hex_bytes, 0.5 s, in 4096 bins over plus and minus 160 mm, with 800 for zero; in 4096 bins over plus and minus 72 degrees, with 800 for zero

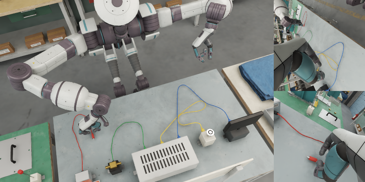R -357 1180 486, 2 100 -4, -97 1 -24, 6, tips 24 39 133, 26 78 135, 9 54 93. L 321 951 817, 36 79 -49, 93 -26 27, 6, tips 21 -39 153, 23 -77 155, 8 -54 93. Camera 1214, -6 84 54, 100 8 0

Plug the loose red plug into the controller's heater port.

7FA8098427F88027FDECB8027E17FF7FF8217FE8008008007FF7FF800800800800F2E800800800800800800800800800
